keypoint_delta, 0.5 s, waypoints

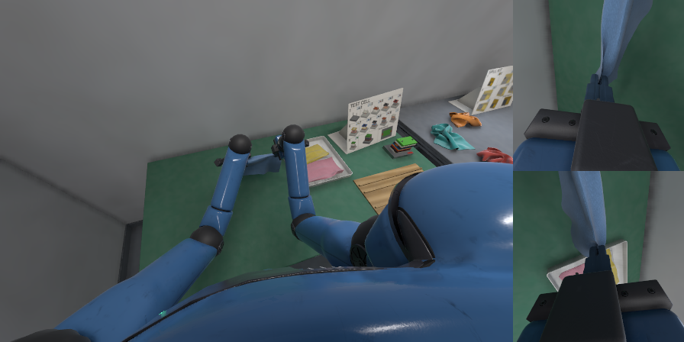R 100 617 541, -13 90 41, -27 -43 86, 2. L -81 618 494, -12 90 41, 27 43 -86, 4. Base. Head -17 54. Camera 1613, 0 81 58, 100 0 0

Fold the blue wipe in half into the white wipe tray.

R502500500498499505500503497 L501500501502502495499499503 B500434500 E500500
